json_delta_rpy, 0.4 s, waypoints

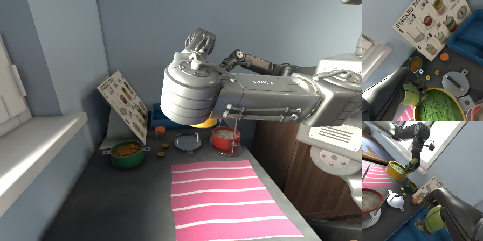R 518 39 203, 4 42 -91, 10 90 42, 34, tips 15 22 125, 21 72 125, 4 72 125, -12 72 122, -28 74 109. L 411 309 199, -18 -16 -97, -70 -67 24, 0, tips 16 -42 124, 21 -55 125, 5 -54 125, -12 -47 121, -28 -51 109. Base. Camera -31 707 420, 69 -59 -41, -65 -76 -1

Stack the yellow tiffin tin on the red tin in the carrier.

{"right": {"position": {"x": -0.5, "y": -0.2, "z": 0.3}, "thumb": {"thumb_x": 0.1, "thumb_y": 0.4, "thumb_z": -0.4}, "index": {"index_x": 0.0, "index_y": -0.8, "index_z": 0.2}, "middle": {"middle_x": 0.0, "middle_y": -0.6, "middle_z": 0.1}, "ring": {"ring_x": 0.0, "ring_y": -0.1, "ring_z": 0.0}, "little": {"little_x": 0.0, "little_y": -0.2, "little_z": 0.0}}, "left": {"position": {"x": -17.7, "y": -109.5, "z": 10.5}, "rotation": {"roll": -0.2, "pitch": 0.3, "yaw": 23.9}, "thumb": {"thumb_x": 4.0, "thumb_y": -39.0, "thumb_z": -23.0}, "index": {"index_x": -1.8, "index_y": 24.1, "index_z": -12.9}, "middle": {"middle_x": 0.1, "middle_y": 10.3, "middle_z": -5.2}, "ring": {"ring_x": 0.7, "ring_y": 1.3, "ring_z": -0.5}, "little": {"little_x": 0.1, "little_y": 0.0, "little_z": 0.0}}}
